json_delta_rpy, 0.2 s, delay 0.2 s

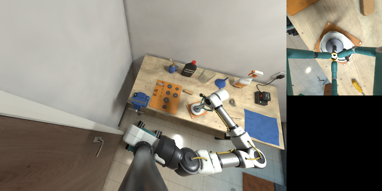R 502 -319 105, 0 0 -100, 71 -70 0, 17, tips 0 -14 166, 13 8 167, -13 8 166. Base. Camera 26 16 1097, 32 17 -93, 46 -89 -1

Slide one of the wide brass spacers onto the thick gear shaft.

{"arm": {"position": {"x": 0.8, "y": -0.8, "z": -10.7}, "grip": 0.01}}
